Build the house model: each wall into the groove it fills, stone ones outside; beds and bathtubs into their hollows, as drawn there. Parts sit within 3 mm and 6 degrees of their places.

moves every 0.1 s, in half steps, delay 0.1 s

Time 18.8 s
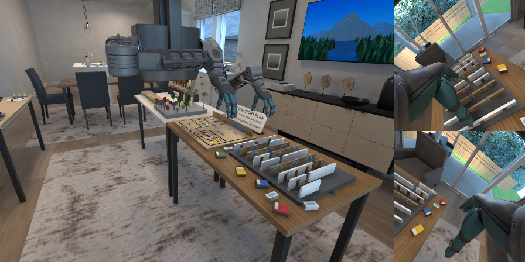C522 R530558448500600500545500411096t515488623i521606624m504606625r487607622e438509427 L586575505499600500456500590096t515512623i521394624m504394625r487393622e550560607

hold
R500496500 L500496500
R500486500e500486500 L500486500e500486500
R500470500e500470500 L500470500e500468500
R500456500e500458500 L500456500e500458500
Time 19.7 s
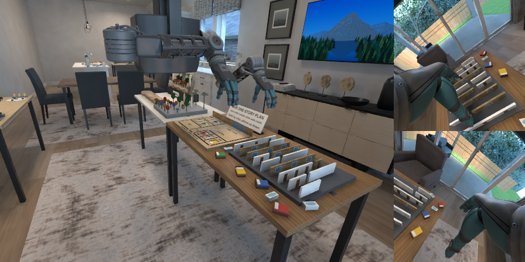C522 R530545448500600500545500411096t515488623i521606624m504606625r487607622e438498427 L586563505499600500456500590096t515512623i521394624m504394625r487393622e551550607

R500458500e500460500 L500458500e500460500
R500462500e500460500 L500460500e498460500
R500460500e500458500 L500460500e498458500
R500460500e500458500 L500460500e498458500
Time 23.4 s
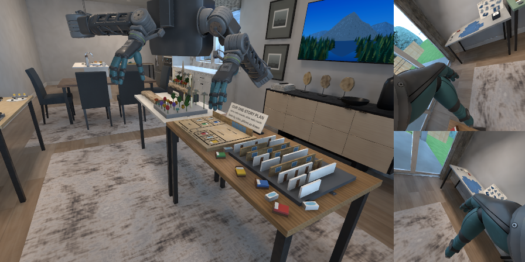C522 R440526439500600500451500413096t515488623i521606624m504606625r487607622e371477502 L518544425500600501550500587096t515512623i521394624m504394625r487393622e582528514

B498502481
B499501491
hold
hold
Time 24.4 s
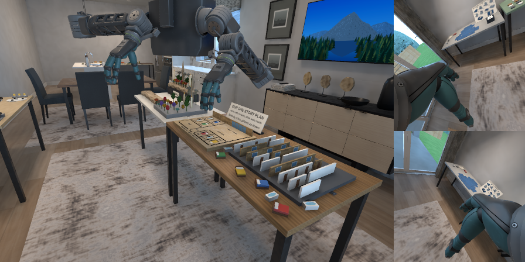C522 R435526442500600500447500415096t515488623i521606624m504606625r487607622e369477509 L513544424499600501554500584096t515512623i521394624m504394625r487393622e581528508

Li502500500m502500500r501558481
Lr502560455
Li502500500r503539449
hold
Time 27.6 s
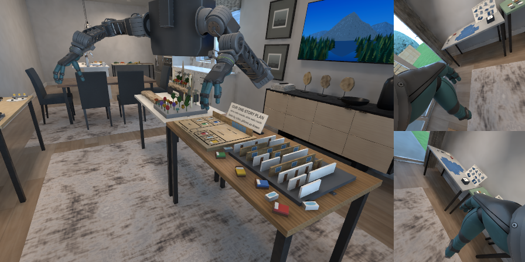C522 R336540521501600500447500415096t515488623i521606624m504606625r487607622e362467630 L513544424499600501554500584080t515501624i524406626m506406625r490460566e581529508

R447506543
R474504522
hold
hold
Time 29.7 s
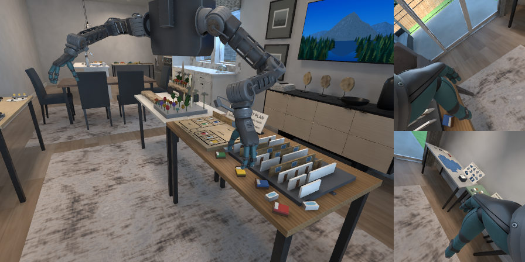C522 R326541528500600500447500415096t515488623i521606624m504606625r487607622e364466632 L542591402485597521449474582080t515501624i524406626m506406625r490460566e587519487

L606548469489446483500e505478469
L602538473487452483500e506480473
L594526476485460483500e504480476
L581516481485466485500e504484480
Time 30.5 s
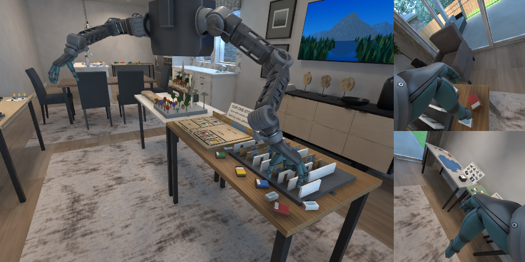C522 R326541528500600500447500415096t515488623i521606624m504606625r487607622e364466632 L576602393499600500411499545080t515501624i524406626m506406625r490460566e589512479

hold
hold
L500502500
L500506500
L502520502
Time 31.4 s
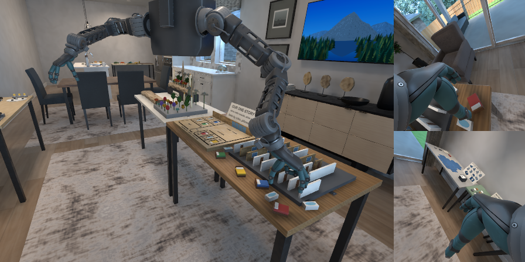C522 R327541528500600500447500415096t515488623i521606624m504606625r487607622e364466632 L578612394500600500410500544080t515501624i524406626m506406625r490460566e583519479

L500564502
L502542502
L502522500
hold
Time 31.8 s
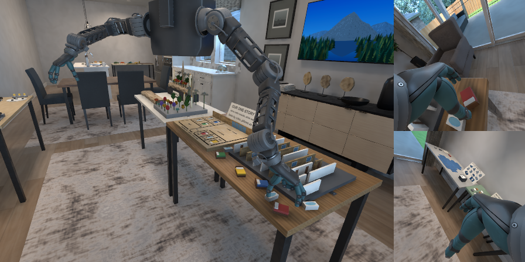C522 R326541528500600500447500415096t515488623i521606624m504606625r487607622e364466632 L578624394500600500410500544080t515501624i524406626m506406625r490460566e578525478

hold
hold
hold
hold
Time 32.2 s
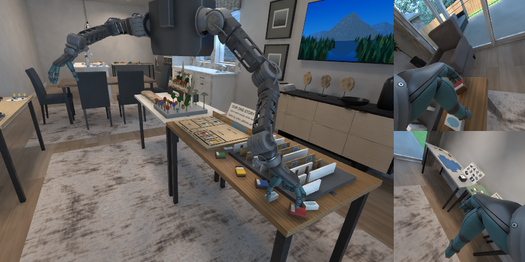C522 R326541528500600500447500415096t515488623i521606624m504606625r487607622e364466632 L578624394500600500410500544080t515501624i524406626m506406625r490460566e578525478

L524500496502498500500
L549500492
L561498487
L553500489
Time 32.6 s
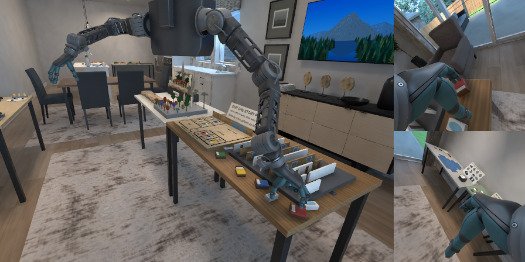C522 R326541528500600500447500415096t515488623i521606624m504606625r487607622e364466632 L585624392500600501410499543080t515501624i524406626m506406625r490460566e578523477

L538500493500500498500
L522500496
L510500497
hold
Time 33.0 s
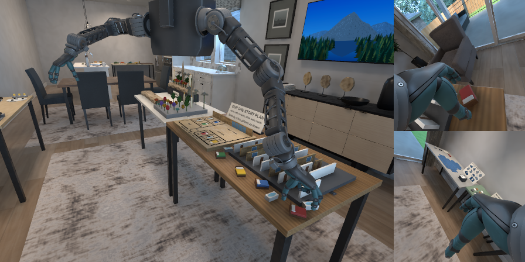C522 R326541528500600500447500415096t515488623i521606624m504606625r487607622e364466632 L592624391500600501410500543080t515501624i524406626m506406625r490460566e579523476

hold
hold
hold
L500520498498500500500t500495500i500504500m500505500
L502540498
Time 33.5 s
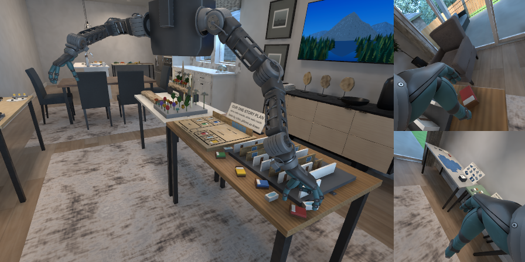C522 R327541528500600500447500415096t515488623i521606624m504606625r487607622e364466632 L593625391501600500410500543079t515500624i524407626m506407625r490460566e577524476

L500544500t500495500i500504500m500505500
L500532500t500495500i500504500m500505500
L502518500t500495500i500504500m500505500
Lt500495500i500504500m500505500
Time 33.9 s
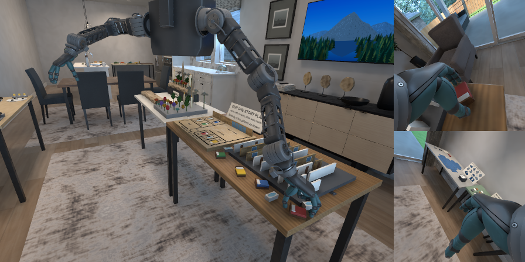C522 R326541528500600500447500415096t515488623i521606624m504606625r487607622e364466632 L592632391500600500410500543067t515494624i524412626m506413625r490460566e572527474

Lt500496500i500504500m500505500
Lt500496500i500504500m501505500
Lt500496500i500505500m501505500
Lt500496500i500505500m500505500
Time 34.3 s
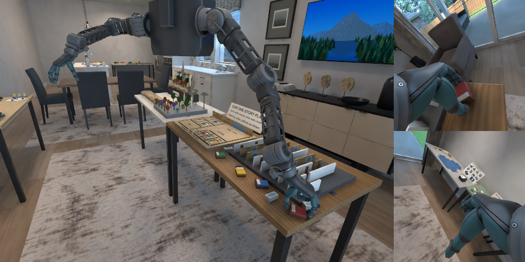C522 R326541528500600500447500415096t515488623i521606624m504606625r487607622e364466632 L593633391501600500410501543056t515489624i524417626m507419625r490460566e572528474

L500500500t500496500i500505500m500505500
Lt500501500i500505500m499500500
Li500505500
Lt500497500i500501500m500502500
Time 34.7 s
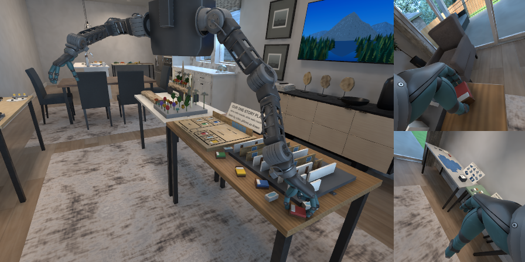C522 R326541528500600500447500415096t515488623i521606624m504606625r487607622e364466632 L593633391501600500410501543052t515489624i524422626m506421626r490460566e572528474

Lt500489499i500502499m500505499r500499498
Lt501483498i499504499m500508498r500500497
Lt501484498i499506499r500500497
Lt501484498i499508499m500509498r500500497
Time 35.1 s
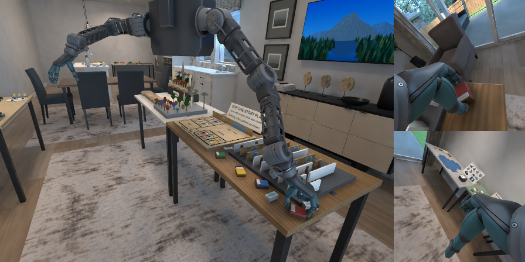C522 R326541528500600500447500415096t515488623i521606624m504606625r487607622e364466632 L592633391501600500410501543050t515486624i523422625m506422625r490460563e572528474

L500496500t501485498r500500497
L500482500r500500497e520484502
L500460500r500500497
L498430500
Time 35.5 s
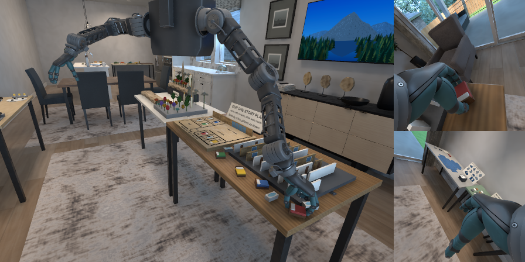C522 R326541528500600500447500415096t515488623i521606624m504606625r487607622e364466632 L593629391501600500410501543049t515487624i523422625m506423625r490460560e576525475

L488408505500500502500r500499497
L471400514
L452410526500502500500
L427442542500506500500r500499499e538458519
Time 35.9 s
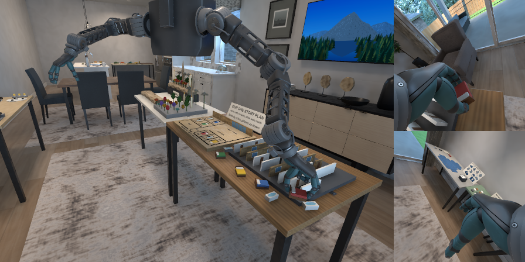C522 R327541528500600500447500415096t515488623i521606624m504606625r487607622e364466632 L589611393500600499410501543049t515487624i523422625m506423625r490459557e586516479

L410474554500510500500e522478518
L403492558502516502500
L401498559502524502500r500499499
L403502558500532500500
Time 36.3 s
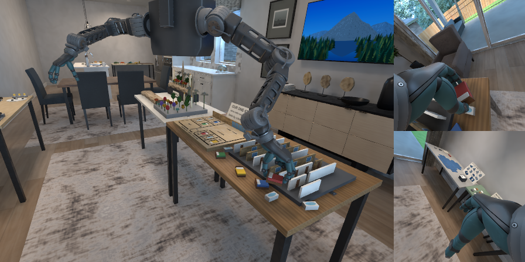C522 R326541528500600500447500415096t515488623i521606624m504606625r487607622e364466632 L570606404500600500414500551049t515487624i523422625m506423625r490458556e591510483

L403502558500536500500e503500510
L403502558500538500500e502498504
L402498556500538502500e498502504
L403500558502540502500e497510506
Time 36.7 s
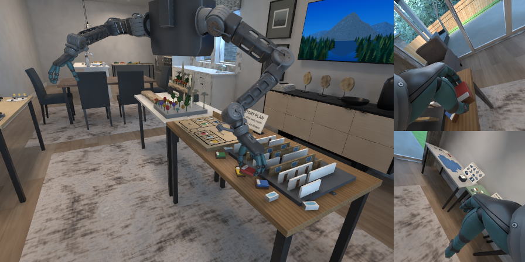C522 R326541528500600500447500415096t515488623i521606624m504606625r487607622e364466632 L549606416500600499431501572049t515487624i523422625m506423625r490457556e592511485

L403500560502540500500e493516507
L407500562500540500500e491516507
L409500568500540502500e491516509
L416502575500538502500e491518513
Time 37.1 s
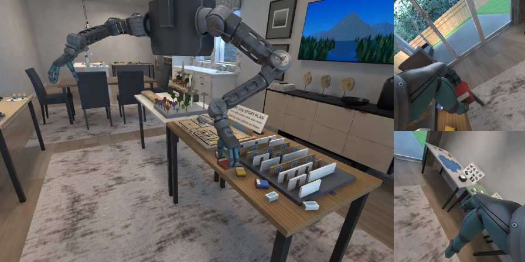C522 R326541528500600500447500415096t515488623i521606624m504606625r487607622e364466632 L526606431500600500458500591049t515487624i523422625m506423625r490457556e590515488

L420502579500538502500e491518513
L427500584500540500500e493514515
L433500590500540500500e496512518
L444500597500540500500e500508520
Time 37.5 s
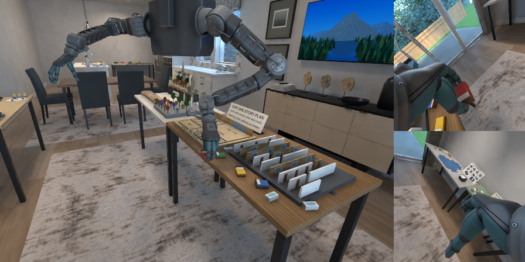C522 R326541528500600500447500415096t515488623i521606624m504606625r487607622e364466632 L510606449500600499486501599049t515487624i523422625m506423625r490457556e588518491

L452502602502538502500e502504520
L463502606502538502500
L471500607500540500500
L479500610500540500500
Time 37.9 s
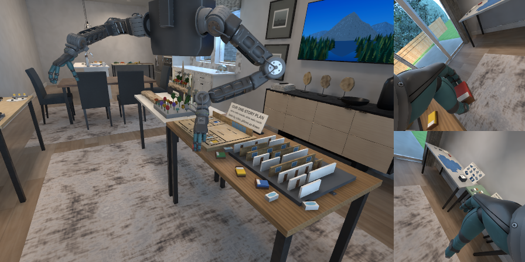C522 R326541528500600500447500415096t515488623i521606624m504606625r487607622e364466632 L501606471500600500515500599049t515487624i523422625m506423625r490457556e589519496

L489500611500540500500
L499502612502540500500
L507502612502538500500e515482509
L513500611500538500500
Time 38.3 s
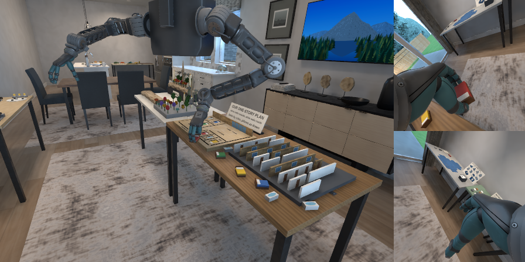C522 R326541528500600500447500415096t515488623i521606624m504606625r487607622e364466632 L500606492500600500540500592049t515487624i523422625m506423625r490457556e591517499

L519500611500540500500
L525502610502540500500
L527502608502538500500
L527500610502538500500
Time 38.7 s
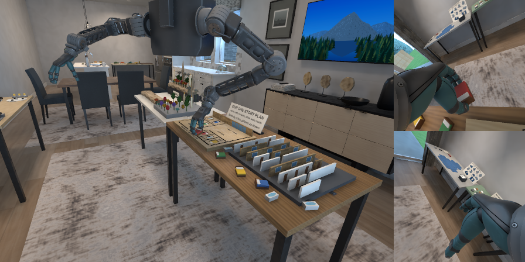C522 R326541528500600500447500415096t515488623i521606624m504606625r487607622e364466632 L505606516500600500564500576049t515487624i523422625m506423625r490457556e594513502

L527502610500540500500
L529502610500538500500
L529500608502532500500e500500518
L527500610502526500500
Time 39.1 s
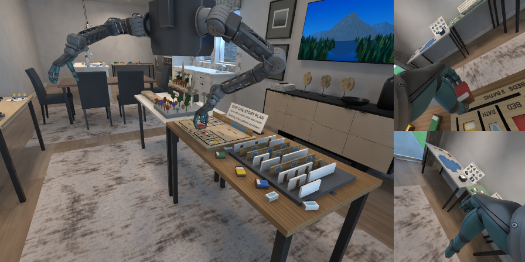C522 R326541528500600500447500415096t515488623i521606624m504606625r487607622e364466632 L511606542500600501585500553049t515487624i523422625m506423625r490457556e595511507

L527506606500520500500
L527524602502512500500
L524546590502506500500
L515570561
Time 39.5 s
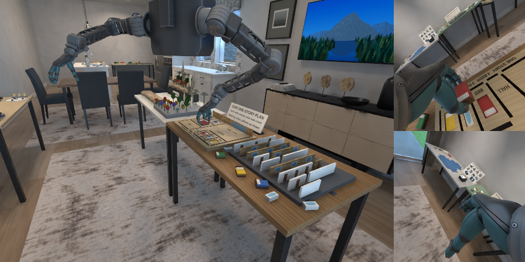C522 R326541528500600500447500415096t515488623i521606624m504606625r487607622e364466632 L517611564500600501590500544049t515487624i523422625m506423625r490457556e592514517

L509580533t500485498i500507499
L505564512
L502536504
L500514500
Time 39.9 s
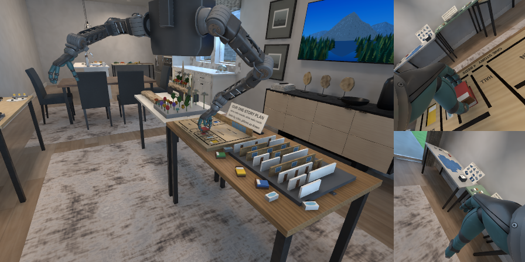C522 R326541528500600500447500415096t515488623i521606624m504606625r487607622e364466632 L518624568500600501590500544049t515487624i524422625m506423625r490457556e587520522

hold
L500500498
hold
hold
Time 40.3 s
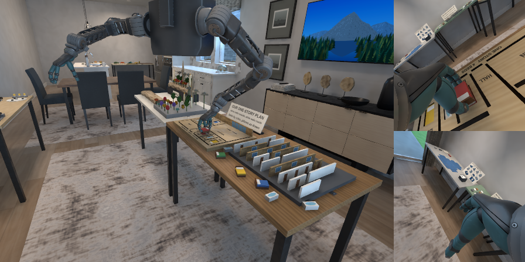C522 R326541528500600500447500415096t515488623i521606624m504606625r487607622e364466632 L518624568500600501590500544049t515487624i524422625m506423625r490457556e587520522

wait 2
L500504500498502500500
L498508500498504500500
L498510500498504500500
L498512500
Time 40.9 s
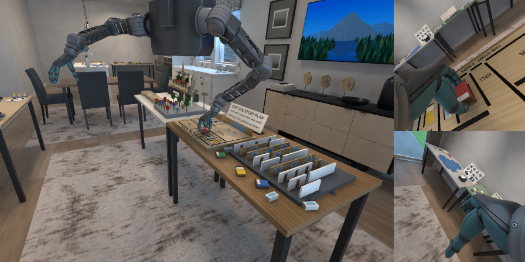C522 R326541528500600500447500415096t515488623i521606624m504606625r487607622e364466632 L517626568500600500591500542049t515487624i524422625m506423625r490457556e586521522

L500512500
L500514500
L500512500
L500508500
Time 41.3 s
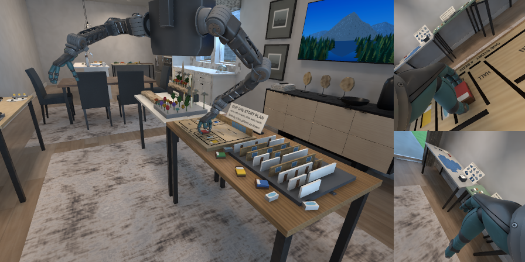C522 R326541528500600500447500415096t515488623i521606624m504606625r487607622e364466632 L517628568500600500591500542049t515487624i524423625m506423625r490457556e585522522

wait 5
Lt501492499i500503500m500504499
Lt501500500i500501500m500501500
Lt500502500i500498500m500498500
Lt500504500i500496500m500496500
Lt500508500i500490500m500489500r500501503
Lt500509500m500488500r500501505
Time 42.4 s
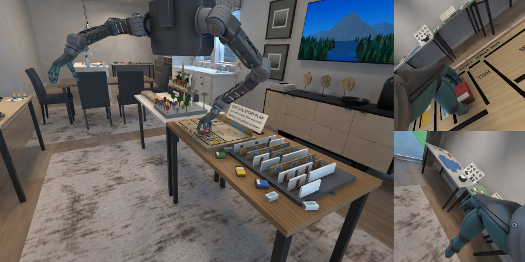C522 R326541528500600500447500415096t515488623i521606624m504606625r487607622e364466632 L517629568500600500591500542054t515489624i524420625m506421625r490457556e584523522

Lt500505500m500489500r500501505
Lt500501500m500492500r500501506
Lt500498500r500501505
Lm500498500r500501504
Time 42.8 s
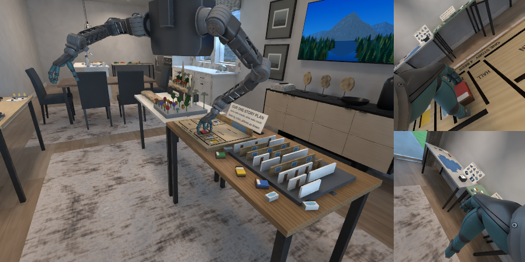C522 R326541528500600500447500415096t515488623i521606624m504606625r487607622e364466632 L517629568500600500591500542071t515496624i524412625m506409625r490459561e584523522

L500488500m500501500
L500470500r500500501
L502444496m500504500r500500501
L505418488
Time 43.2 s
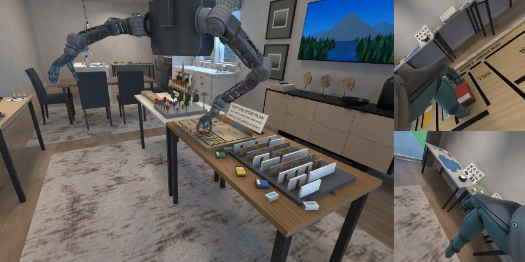C522 R326541528500600500447500415096t515488623i521606624m504606625r487607622e364466632 L517626568500600500591500542070t515495624i524412625m506408625r490460565e586521522

L513414465500498500500m500503500
L525434436500496500500
L531460411498492500500
L536482399498484500500
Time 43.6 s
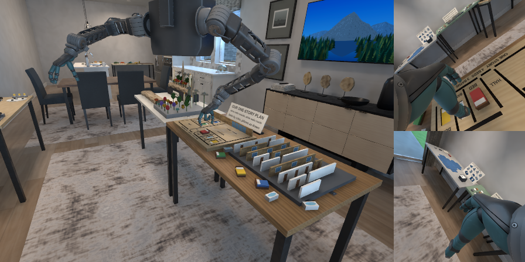C522 R326541528500600500447500415096t515488623i521606624m504606625r487607622e364466632 L521609558500600500590500544069t515495624i524412625m506411625r490460566e596509510

L537496396500476502500
L537500396500468502500
L537500394498464500500
R500500500 L537500396498462500500
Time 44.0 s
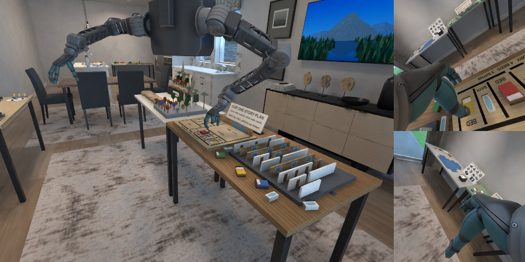C522 R326541528500600500447500415096t515488623i521606624m504606625r487607622e364466632 L528608539500600500582500558068t515495624i524412625m506411625r490460566e599504500

L539500396500464500500
L537500396500464500500
L537500396500462500500
L538500398500462500500
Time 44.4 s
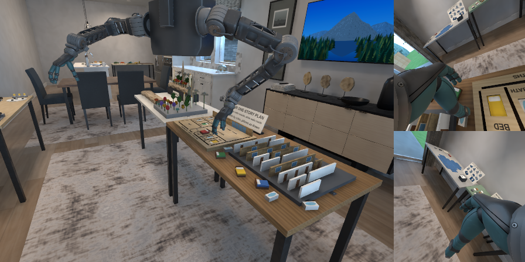C522 R326541528500600500447500415096t515488623i521606624m504606625r487607622e364466632 L538608514500600500560500580068t515495624i524412625m506411625r490460566e600495487

L539500396500464500500
L537500396498464500500
L537500396498464500500
L537500396500464498500
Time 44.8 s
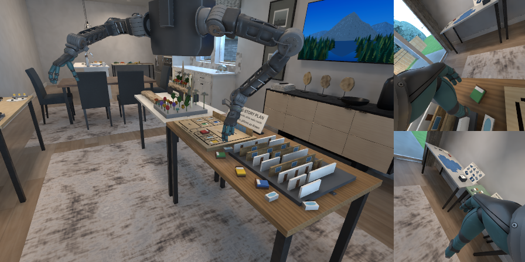C522 R326541528500600500447500415096t515488623i521606624m504606625r487607622e364466632 L546608492499600500536500593068t515495624i524412625m506411625r490460566e598488476

L537500394500464498500
L537500396500464500500
L538502398500462500500
L537500396500462500500
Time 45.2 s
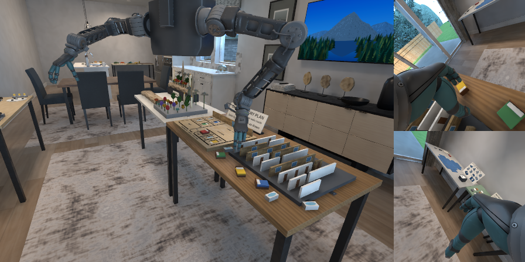C522 R326541528500600500447500415096t515488623i521606624m504606625r487607622e364466632 L555608470500600500510500600068t515495624i524412625m506411625r490460566e596481468

L537500396500464500500
L539500396500464498500
L539500396500464498500
L537500396500464500500
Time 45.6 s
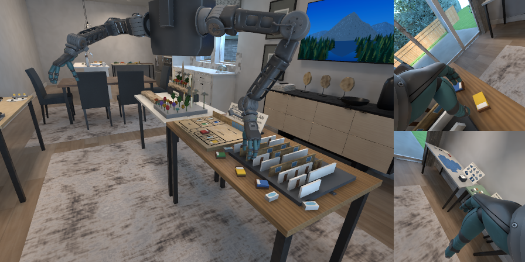C522 R326541528500600500447500415096t515488623i521606624m504606625r487607622e364466632 L562608450500600500486500599068t515495624i524412625m506411625r490460566e594477463

L539500394500466500500
L539500394500470498500
L538510398500478498500
L536526405500488500500
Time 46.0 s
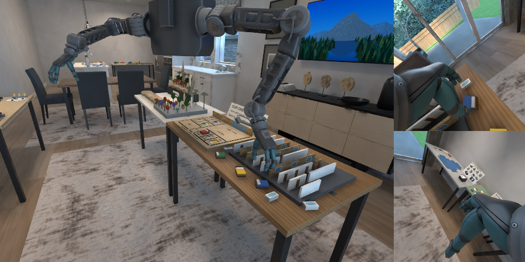C522 R326541528500600500447500415096t515488623i521606624m504606625r487607622e364466632 L571608428500600500461500592068t515495624i524412625m506411625r490460566e592476461

L530548423500494500500
L520570450
L508570479
L504550496
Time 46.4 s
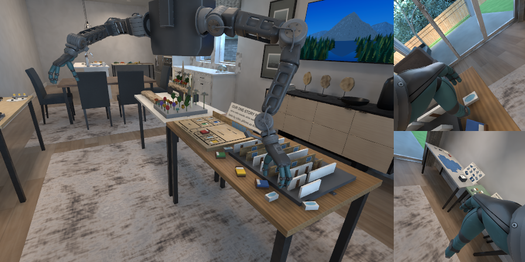C522 R326541528500600500447500415096t515488623i521606624m504606625r487607622e364466632 L577619411499600501456499590068t515495624i524412625m506411625r490460566e593494469

L502524500
hold
hold
L500500500
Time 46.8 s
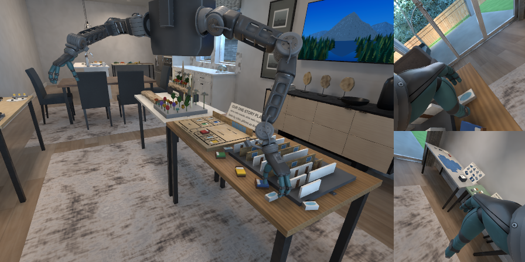C522 R326541528500600500447500415096t515488623i521606624m504606625r487607622e364466632 L577624411500600500456499590068t515495624i524412625m506411625r490460566e593497471

hold
hold
L504518500500498498500t500494500i500506500m500505500
L508536499
L506542501t500494500i500506500m500505500
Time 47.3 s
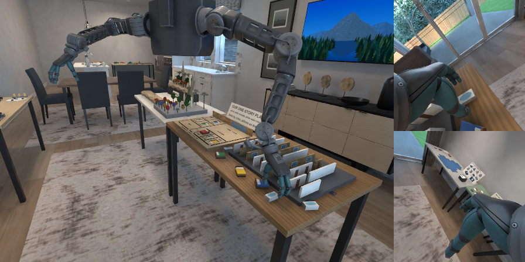C522 R327541528500600500447500415096t515488623i521606624m504606625r487607622e364466632 L578626411501600500455500589063t515492624i524415625m506414625r490460566e592501472

L504532500t500495500i500505500m500505500e486532505
L500518500t500496500i500505500m500505500
Lt500496500i500505500m500505500
Lt500496500i500505500m500505500
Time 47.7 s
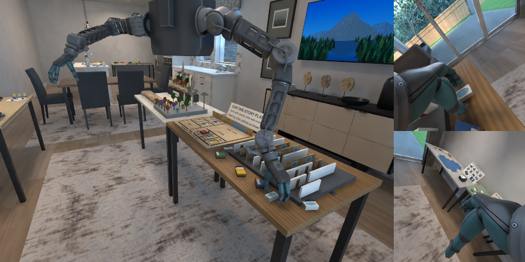C522 R326541528500600500447500415096t515488623i521606624m504606625r487607622e364466632 L578632411501600500456500590052t515487624i524421625m506419625r490460566e590506473

Lt500496500i500505500m500505500
Lt500496500i500505500m500505500
Lt500496500i500505500m500505500
Lt500496500i500504500m500505500
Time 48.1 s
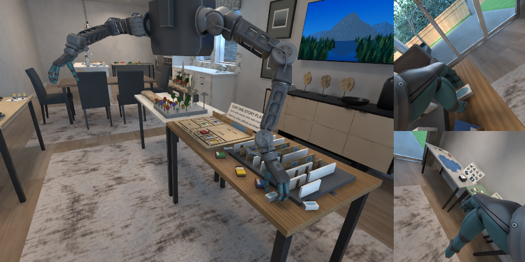C522 R326541528500600500447500415096t515488623i521606624m504606625r487607622e364466632 L578632411501600500455500590040t515482624i524427625m506426625r490460566e590506473

Lt500496500i500505500m500505500
Lt500496500i500504500m500505500
Lt500496500i500504500m500505500
Lt500496500i500505500m500505500
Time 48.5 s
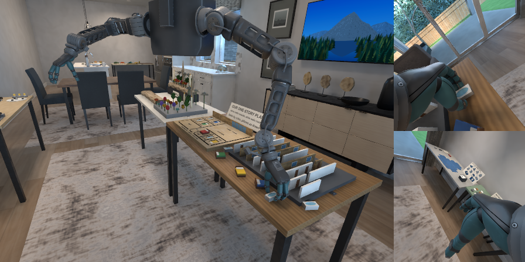C522 R326541528500600500447500415096t515488623i521606624m504606625r487607622e364466632 L578632411501600500455500590030t515477624i524433625m506432625r490460566e590506473

Lt500496500m500505500
Lt500496500i500505500m500505500
Lt500496500i500505500m500505500
Lt500499500i499500500m500501500
